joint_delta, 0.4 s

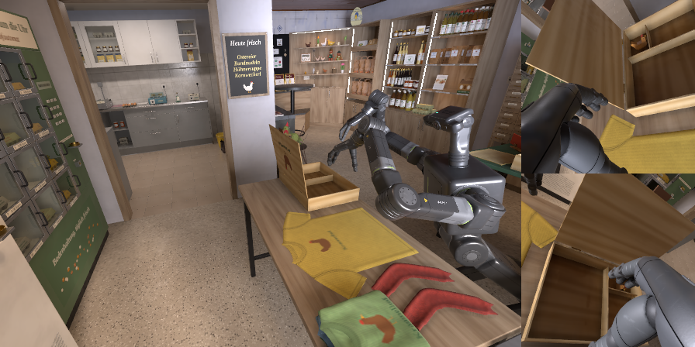R joints 118 50 -48 106 -91 114 -137, 437 -242 1149, 0 0 -100, 98 18 0, 96, tips 15 -12 123, 21 106 124, 4 106 125, -13 107 122, -28 104 102. L joints 114 24 -58 94 83 -95 34, 499 23 1107, 2 -1 -100, -80 60 -2, 96, tips 15 11 123, 21 -105 124, 4 -105 125, -13 -99 124, -28 -93 107. Torso joints 170. Base. Camera 596 1067 1543, 24 -88 -42, -97 -24 -6

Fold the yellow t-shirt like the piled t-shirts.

R500499500500500500500500 L484516502489499510462488t499491501i500514501m500511500r500503498l500501501
